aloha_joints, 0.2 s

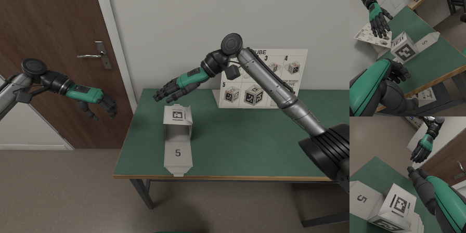R joints 73 29 -46 90 90 -85 -37, 522 -34 972, 1 7 -100, 4 100 7, 30, tips 55 104 75, 27 144 97, 5 154 102, -17 145 98, -40 123 85. L joints 55 55 -29 85 106 -91 -65, 515 275 919, 1 -15 -99, -8 99 -15, 50, tips 15 -14 124, 21 -79 125, 4 -79 125, -13 -80 122, -27 -82 109. Torso joints 206. Base. Head 0 34. Camera 163 1 1258, 72 0 -69, 0 -100 0
[0.956, 0.952, -0.504, 1.483, 1.842, -1.583, -1.140, 0.52, 0.015, -0.014, 0.124, 0.021, -0.079, 0.125, 0.004, -0.079, 0.125, -0.013, -0.080, 0.122, -0.027, -0.082, 0.109, 1.275, 0.510, -0.804, 1.578, 1.571, -1.489, -0.643, 0.31, 0.055, 0.104, 0.075, 0.027, 0.144, 0.097, 0.005, 0.154, 0.102, -0.017, 0.145, 0.098, -0.040, 0.123, 0.085, 0.206, 0.000, 0.000, 0.000, 0.001, 0.592]

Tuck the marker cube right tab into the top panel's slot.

[0.958, 0.950, -0.506, 1.482, 1.840, -1.585, -1.139, 0.52, 0.015, -0.014, 0.124, 0.021, -0.079, 0.125, 0.004, -0.079, 0.125, -0.013, -0.080, 0.122, -0.027, -0.083, 0.109, 1.349, 0.425, -0.852, 1.505, 1.541, -1.537, -0.634, 0.31, 0.055, 0.104, 0.075, 0.027, 0.143, 0.097, 0.005, 0.153, 0.103, -0.017, 0.147, 0.095, -0.040, 0.123, 0.085, 0.206, 0.000, 0.000, 0.000, 0.003, 0.592]
